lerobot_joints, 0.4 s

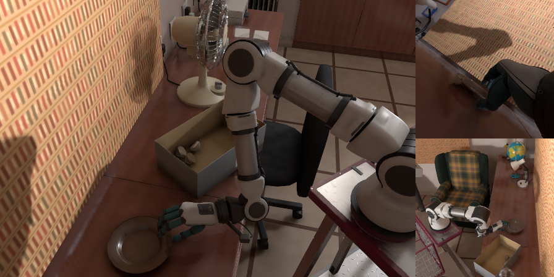R joints 69 71 23 133 -37 -91 -33, 721 -386 755, 71 -27 -65, 62 -19 76, 39, tips 15 16 123, 21 72 125, 3 69 125, -12 71 122. Camera 924 116 1585, -40 -62 -67, -85 52 1
{"j1.pos": 69.3, "j2.pos": 71.2, "j3.pos": 23.2, "j4.pos": 133.1, "j5.pos": -36.8, "j6.pos": -90.5, "j7.pos": -33.1, "grip.pos": 41, "thumb_x.pos": 14.9, "thumb_y.pos": 16.1, "thumb_z.pos": 123.3, "index_x.pos": 20.9, "index_y.pos": 71.6, "index_z.pos": 125.3, "middle_x.pos": 3.4, "middle_y.pos": 69.4, "middle_z.pos": 124.7, "ring_x.pos": -12.1, "ring_y.pos": 70.7, "ring_z.pos": 121.7}

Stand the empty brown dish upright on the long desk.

{"j1.pos": 71.7, "j2.pos": 62.7, "j3.pos": 25.0, "j4.pos": 140.5, "j5.pos": -32.9, "j6.pos": -85.7, "j7.pos": -31.0, "grip.pos": 46, "thumb_x.pos": 14.8, "thumb_y.pos": 17.2, "thumb_z.pos": 124.2, "index_x.pos": 20.9, "index_y.pos": 75.1, "index_z.pos": 125.6, "middle_x.pos": 4.4, "middle_y.pos": 75.2, "middle_z.pos": 125.5, "ring_x.pos": -12.1, "ring_y.pos": 75.6, "ring_z.pos": 121.8}
